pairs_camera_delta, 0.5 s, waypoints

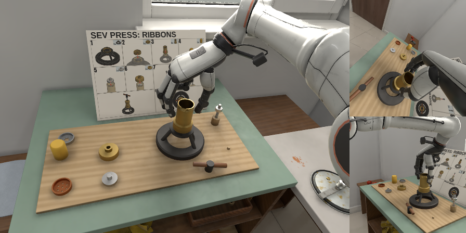R 30 -24 655, -10 75 65, -98 4 -19, 59, tips 21 26 177, 34 106 178, 9 106 178, -14 57 94, -30 55 84. Camera 559, 10 -75 -65

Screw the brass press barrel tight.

position x=+0 y=+0 z=-1 rotation rx=-0.1 ry=+0.0 rz=+0.0 grip=-11 thumb thumb_x=+0 thumb_y=+4 thumb_z=+0 index index_x=+0 index_y=-6 index_z=+0 middle middle_x=+0 middle_y=-5 middle_z=+0 ring ring_x=+0 ring_y=+0 ring_z=-1 little little_x=+1 little_y=+0 little_z=-1
